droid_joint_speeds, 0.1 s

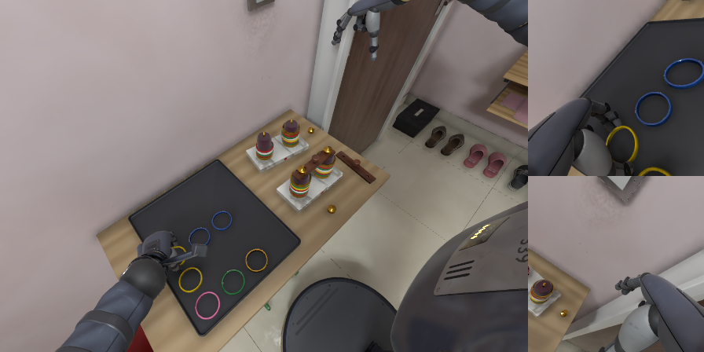R joints 61 69 -43 110 -114 82 -147, 540 -360 323, 0 0 -100, 100 0 0, 96, tips 15 -12 123, 24 105 124, 6 106 125, -10 40 66, -22 39 60. L joints 69 62 -107 101 31 -30 62, 521 292 19, 2 0 -100, -97 26 -2, 53, tips 15 -10 124, 24 -77 126, 7 -78 126, -10 -40 66, -21 -39 60. Torso joints 751. Base. Camera 209 222 645, 45 -35 -82, -65 -76 -3

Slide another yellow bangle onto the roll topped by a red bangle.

[0.00, 0.00, 0.00, -0.01, 0.00, 0.00, 0.00, 0.00, 0.000, 0.000, 0.000, 0.000, 0.000, 0.000, 0.000, 0.000, 0.000, 0.000, 0.000, 0.000, 0.000, 0.000, 0.000, 0.08, 0.04, -0.01, 0.07, 0.09, -0.05, -0.07, 0.60, 0.005, -0.010, 0.000, 0.000, 0.000, 0.000, 0.000, 0.000, 0.000, 0.000, 0.000, -0.010, 0.000, 0.000, -0.010, 0.001, 0.000, 0.000, 0.00]
